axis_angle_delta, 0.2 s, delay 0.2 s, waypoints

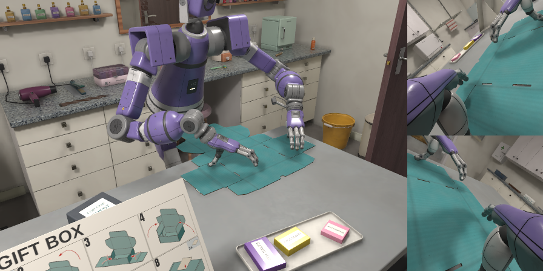R 446 -101 853, 15 13 -98, 73 66 19, 96, tips 16 -37 106, 21 130 107, 4 130 108, -13 131 105. L 461 181 853, 15 -13 -98, -73 66 -19, 96, tips 15 36 107, 21 -130 107, 4 -131 108, -13 -131 104. Base. Camera 1214 -752 1467, -74 51 -44, 58 82 -3

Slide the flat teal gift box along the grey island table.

right position: 0.0 0.0 2.5; rotation: 0.93 -0.27 -0.24 1.0; thumb: 0.2 0.2 0.2; index: 0.0 0.0 0.0; middle: 0.0 0.0 0.0; ring: 0.0 0.0 0.0
left position: 0.0 0.0 2.5; rotation: -0.70 -0.64 -0.32 0.8; thumb: -0.2 -0.1 0.1; index: 0.0 0.0 0.0; middle: 0.0 0.0 0.1; ring: 0.0 0.0 0.0
base: 0.0 0.0 0.0
